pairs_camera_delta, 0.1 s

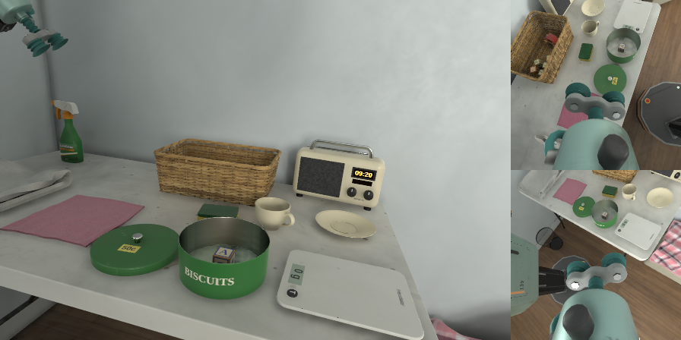R 133 -122 87, -42 49 76, 85 -8 52, 40. L -343 -206 499, 57 71 41, -9 55 -83, 40. Camera 349, 8 -95 -29

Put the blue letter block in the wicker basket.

R: position x=+1 y=+0 z=+1 rotation rx=+0.0 ry=+0.0 rz=+0.0 | L: position x=+37 y=+14 z=+24 rotation rx=-0.8 ry=-1.0 rz=+3.1
